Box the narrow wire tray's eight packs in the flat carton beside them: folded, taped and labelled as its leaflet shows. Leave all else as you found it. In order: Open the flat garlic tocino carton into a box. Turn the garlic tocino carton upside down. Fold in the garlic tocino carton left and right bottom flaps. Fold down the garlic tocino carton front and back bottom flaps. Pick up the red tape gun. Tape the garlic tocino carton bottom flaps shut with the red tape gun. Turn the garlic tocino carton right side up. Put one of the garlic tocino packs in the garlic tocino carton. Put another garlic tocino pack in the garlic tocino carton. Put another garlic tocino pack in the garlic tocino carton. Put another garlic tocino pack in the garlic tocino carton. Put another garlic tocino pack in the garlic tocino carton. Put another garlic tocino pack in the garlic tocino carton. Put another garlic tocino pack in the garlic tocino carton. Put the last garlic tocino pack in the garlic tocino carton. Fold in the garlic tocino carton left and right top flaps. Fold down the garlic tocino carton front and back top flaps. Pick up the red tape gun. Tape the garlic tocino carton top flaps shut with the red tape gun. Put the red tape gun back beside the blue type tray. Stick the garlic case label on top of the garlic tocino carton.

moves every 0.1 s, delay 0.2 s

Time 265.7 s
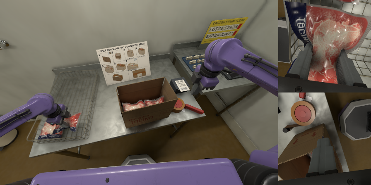C554 R564605327500600500507500400000e626566272 L395653307500600500491500600043e364576233 E496554

hold
hold
L500499500500500500492
hold
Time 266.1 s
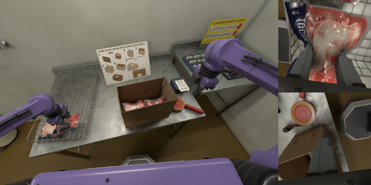C554 R564605327500600500507500400000e626566272 L395653307500600500491500600041e364576233 E496554

hold
hold
L501499500500500500492
hold
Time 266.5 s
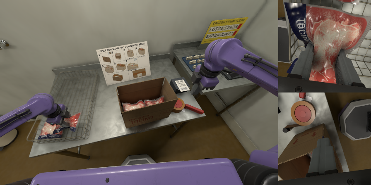C554 R564605327500600500507500400000e626566272 L395653307500600500491500600040e364576233 E496554

hold
hold
L500499499500500500492
hold
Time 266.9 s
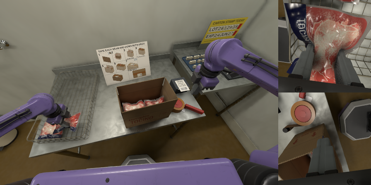C554 R564605327500600500507500400000e626566272 L395653308500600500491500600038e364576233 E496554

hold
hold
L500499500500500500492
hold
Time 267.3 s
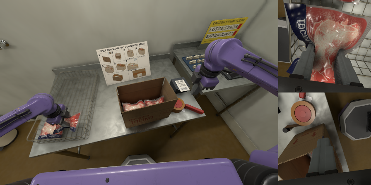C554 R564605327500600500507500400000e626566272 L395653307500600500491500600036e364576233 E496554

hold
hold
L500500500500500500492
hold
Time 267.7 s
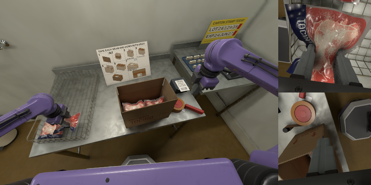C554 R564605327500600500507500400000e626566272 L395653307500600500491500600035e364576233 E496554

hold
hold
L501499500500500500492
hold
hold
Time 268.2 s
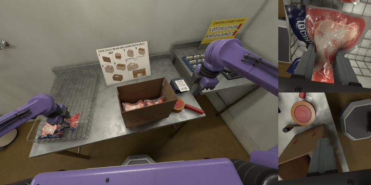C554 R564605327500600500507500400000e626566272 L395653307500600500491500600034e364576233 E496554

L500499500
hold
L500499500500500500492
hold
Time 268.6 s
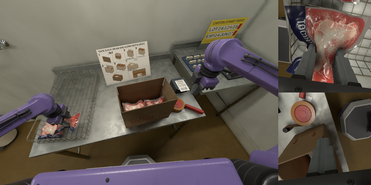C554 R564605327500600500507500400000e626566272 L395653307500600500491500600033e364576233 E496554

hold
hold
hold
hold
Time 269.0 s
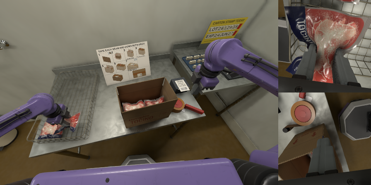C554 R564605327500600500507500400000e626566272 L395653308500600500491500600031e364576233 E496554

L500499499500500500492
hold
hold
L500499500
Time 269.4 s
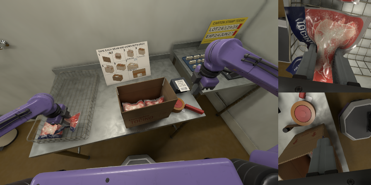C554 R564605327500600500507500400000e626566272 L395653308500600500491500600031e364576233 E496554

hold
hold
L500499500500500500492
hold
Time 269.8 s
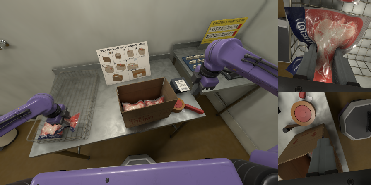C554 R564605327500600500507500400000e626566272 L395653307500600500491500600030e364576233 E496554

hold
hold
hold
hold
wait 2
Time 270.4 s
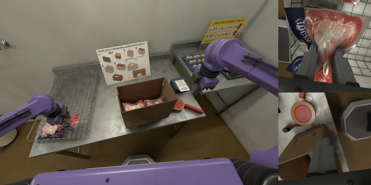C554 R564605327500600500507500400000e626566272 L395653307500600500491500600029e364576233 E496554

hold
hold
hold
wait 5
L521484506501499498492
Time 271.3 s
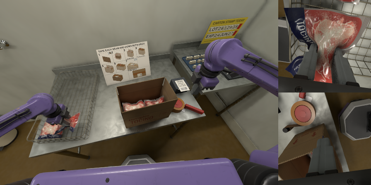C554 R564605327500600500507500400000e626566272 L395653307500600500491500600029e364576233 E496554

L542468513501498497500
L561454519502497495500
L566450520501497495500
L567450520501497495500e505487545
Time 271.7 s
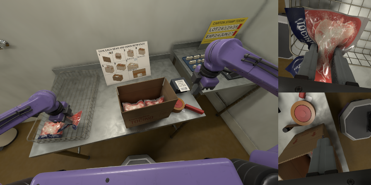C554 R564605327500600500507500400000e626566273 L403647310502600501490499599028e364575235 E496554

L566450519501497495500
L567452519501497495500
L567453519502497495500
L569455520502497495500
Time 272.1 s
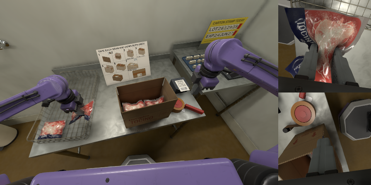C554 R564605327500600500507500400000e626566272 L421633316506600502487499599028e365571249 E496554

L571457520501497495500e529473553
L573462520e537474556
L574468520500498498500e545474556
L576475520500498500500e553474555
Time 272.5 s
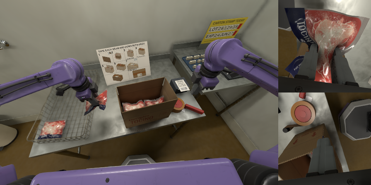C554 R564605327500600500507500400000e626566272 L447616323512599504483498598027e373563267 E496554

L578481520499497501500e562476553
L579487520499498502492e569479549
L579491521498498503500e574483543
L579494521499498504500e580487537
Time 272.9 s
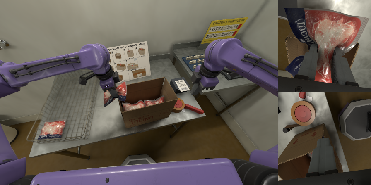C554 R564605327500600500507500400000e626566272 L471608330511599503480499598027e389554286 E496554

L579496521499497505500e585491530
L579498521499497505500e589495522
L578500520499496505500e591502514
L573510519500496504500
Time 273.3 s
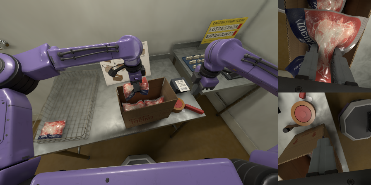C554 R564605327500600500507500400000e626566272 L494606336507600501478501598026e415549299 E496554

L565524517501496504500
L545546512
L526565508501499501500e533538504
L510577505e514542506
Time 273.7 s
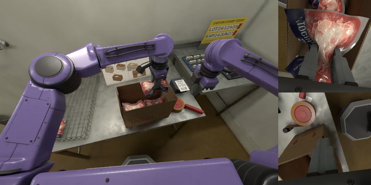C554 R564605327500600500507500400000e625566272 L521610343500600499474501596026e444551303 E496554

L503583504e508545505
L502584504e510546502
Re500500500 L502581503e512545499
L502565502e512538498
